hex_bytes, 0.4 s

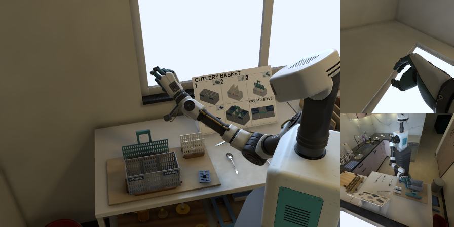R -114 725 1357, -55 4 83, -24 -96 -12, 26, tips 15 26 124, 24 67 125, 6 67 125, -10 40 66, -22 39 60. Base. Camera 1129, -4 56 83, 100 7 0

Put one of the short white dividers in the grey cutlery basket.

83071D8118A8903693BAE800800800800800800800800800800800800800800800800800800
